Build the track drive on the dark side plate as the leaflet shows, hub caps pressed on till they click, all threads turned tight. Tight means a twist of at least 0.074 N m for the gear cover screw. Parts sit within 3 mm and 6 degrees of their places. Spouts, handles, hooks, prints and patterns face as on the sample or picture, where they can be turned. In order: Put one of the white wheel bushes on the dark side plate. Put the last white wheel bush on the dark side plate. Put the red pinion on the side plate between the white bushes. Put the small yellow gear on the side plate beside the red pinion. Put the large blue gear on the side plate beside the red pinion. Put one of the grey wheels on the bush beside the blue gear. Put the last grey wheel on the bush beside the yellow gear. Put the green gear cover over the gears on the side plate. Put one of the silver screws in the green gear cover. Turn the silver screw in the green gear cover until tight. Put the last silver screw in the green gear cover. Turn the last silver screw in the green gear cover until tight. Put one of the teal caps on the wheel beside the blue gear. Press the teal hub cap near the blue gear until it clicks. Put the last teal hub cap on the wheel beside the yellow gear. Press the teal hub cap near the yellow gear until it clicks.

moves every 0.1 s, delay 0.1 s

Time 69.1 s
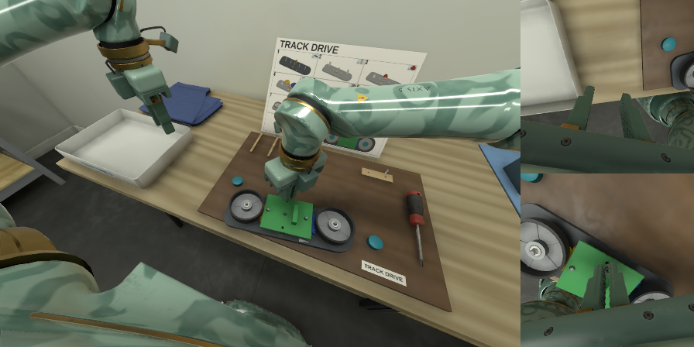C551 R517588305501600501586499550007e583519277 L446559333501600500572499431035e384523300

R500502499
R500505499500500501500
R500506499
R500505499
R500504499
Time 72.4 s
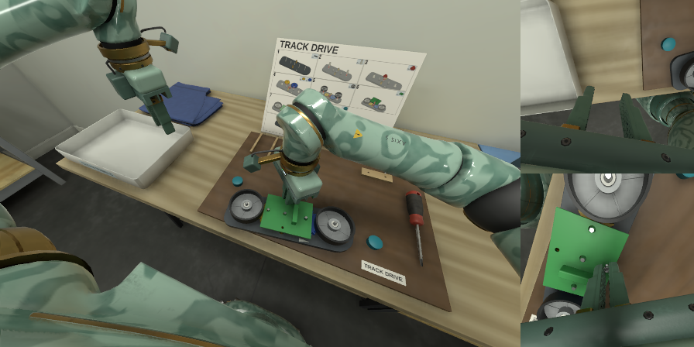C551 R518591305500600501478499597007e584549278 L446560333501600500572499431035e384523300

R500502499499563501500
R500502499499563501500
R500502499500559501500
R500502499500538500500
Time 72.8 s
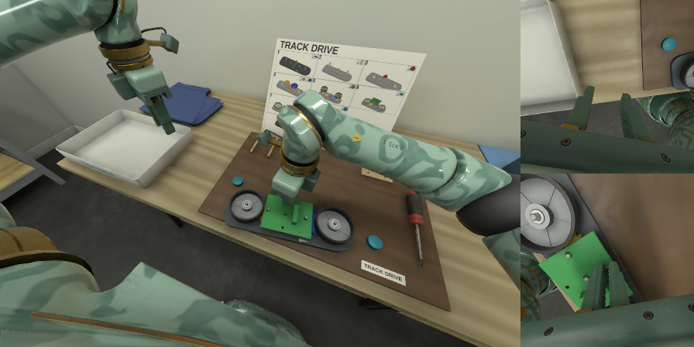C551 R518591305500600501562499579007e583553278 L446560333501600500572499431035e384524300

R500502499499515500500
hold
hold
R500502500500476500510
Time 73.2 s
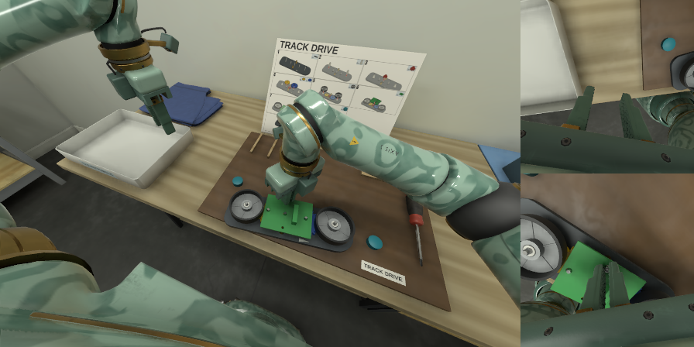C551 R518591305500600501584499554007e582555277 L446560333501600500572499431035e384524300

R500502500500451500505
R500501500500439500500
R500499499500438500500
R500499499501438500500
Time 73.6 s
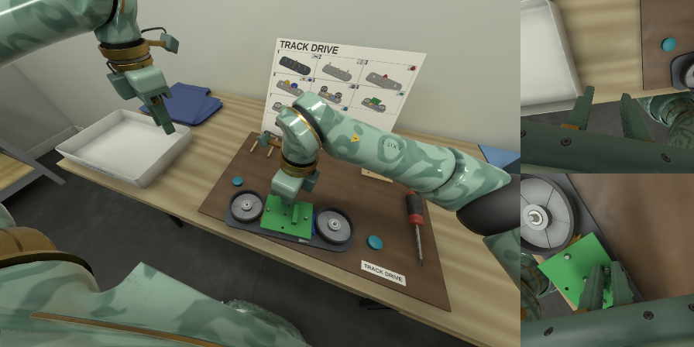C551 R518592305500600501543499590012e583551278 L446560333501600500572499431035e384524300

R500499499501438500500
R500499500500438500500
R500499500500438500500e501485501
R500499500501438500500
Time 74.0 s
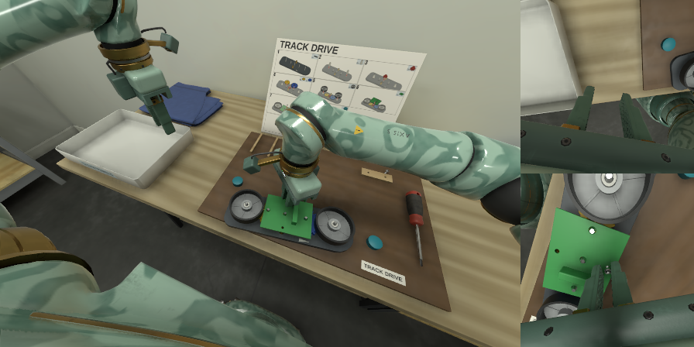C551 R518592305500600501457499590012e585542278 L446560333501600500572499431035e384524300

R500500499501438500500
R500499499500438500500
R500499500500438500500
R500499500501438500500
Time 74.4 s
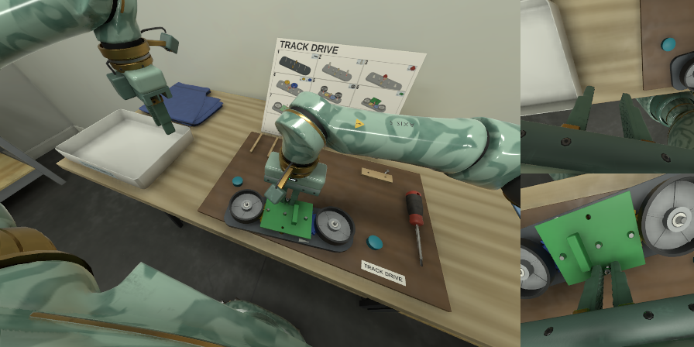C551 R518592305500600501403500523012e585536279 L446560333501600500572499431035e384524300

R500500499501438500500
R500500499500438500500e498489500
R500499500500438500500
R500499500500438500500
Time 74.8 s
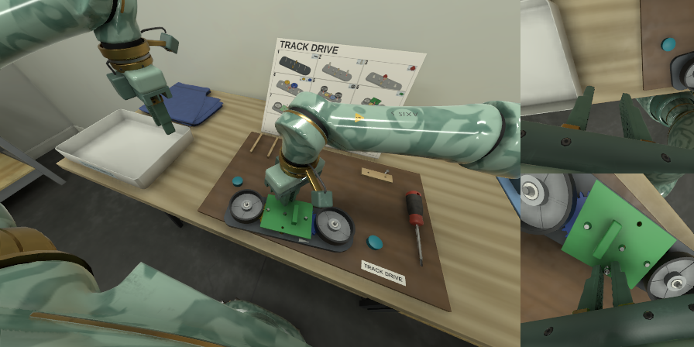C551 R518592305500600501421500438012e585529279 L446560333501600500572499431035e384524300

R500499499501438500500
R500500499501438500500
R500500499500438500500
R500499500500438500500
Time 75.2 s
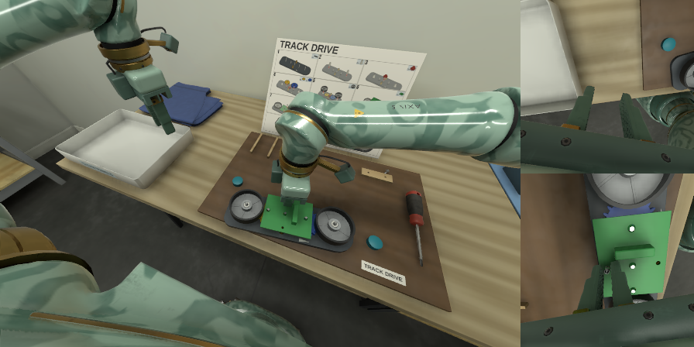C551 R518592305500600501498501400012e584524278 L446560333501600500572499431035e384523300

R500499500500438500500
R500500499500438500500
R500500499500438500500e497495500
R500499500501438500500
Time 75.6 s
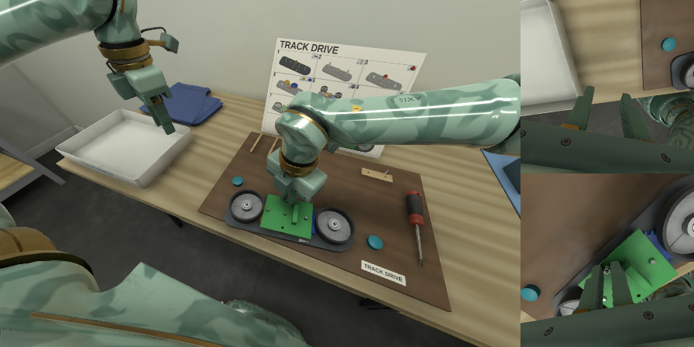C551 R518592305500600501577500436012e582520278 L446560333501600500572499431035e384523300

R500499500501438500500
R500500499500437500500
R500500499500441499500
R500500499500463500500
